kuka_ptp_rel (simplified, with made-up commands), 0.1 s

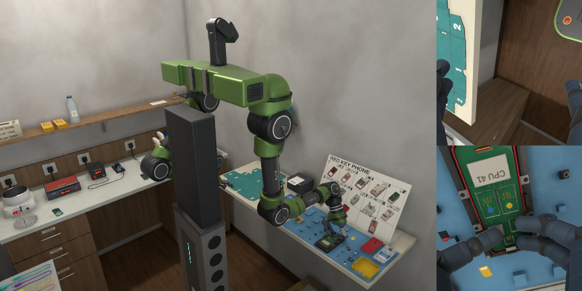R joints 1 -2 91 -35 -92 -86, 444 -281 926, 1 8 -100, 9 99 8, 13, tips 0 -16 129, 12 14 131, -12 14 130. L joints 8 -56 137 0 -94 0, 160 232 1010, 45 6 -89, -88 -13 -45, 126, tips 0 75 145, 12 -74 147, -12 -74 147. Torso joints 831. Base. Camera -588 -930 1931, 49 77 -41, 83 -56 -6

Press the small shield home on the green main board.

R: PTP_REL {A1 0.02, A2 0.19, A3 -0.59, A4 0.00, A5 0.33, A6 0.21}
R: GRIP(13.0)
L: PTP_REL {A1 -0.07, A2 0.04, A3 0.00, A4 0.01, A5 -0.05, A6 0.07}
